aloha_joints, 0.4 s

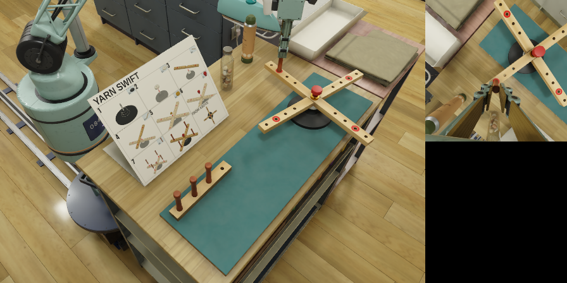R joints -30 38 87 0 53 15, 773 430 204, 3 2 -100, 26 -96 -1, 19. Torso joints 254. Base. Camera 951 -652 995, -25 56 -79, 92 40 0
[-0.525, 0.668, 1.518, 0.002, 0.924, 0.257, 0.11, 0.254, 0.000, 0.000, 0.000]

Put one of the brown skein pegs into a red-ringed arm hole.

[-0.504, 0.641, 1.572, -0.003, 0.916, 0.073, 0.06, 0.254, 0.000, 0.000, 0.000]
